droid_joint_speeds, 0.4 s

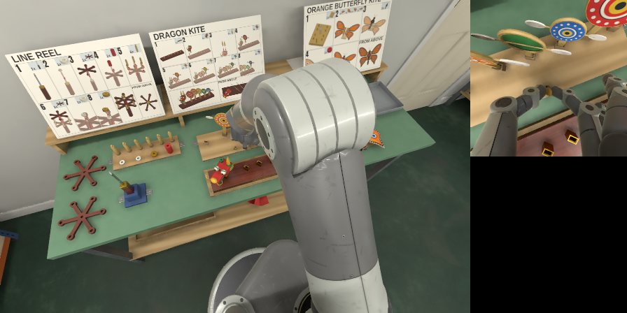R joints -69 36 -12 109 -24 21 127, 422 489 57, 35 16 -93, 55 -83 6, 6, tips 0 -16 175, 30 102 173, 0 13 178, -30 103 173. Torso joints 729. Base. Head 40 59. Camera -8 200 783, 39 33 -86, 64 -77 0

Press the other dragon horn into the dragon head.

[0.19, -0.40, 0.32, 0.21, -0.18, 0.17, -0.37, 1.00, 0.000, 0.000, 0.000, 0.000, -0.011, 0.003, 0.000, 0.000, 0.000, 0.000, -0.010, 0.005, 0.000, 0.000, 0.000, 0.000, 0.00, 0.00]
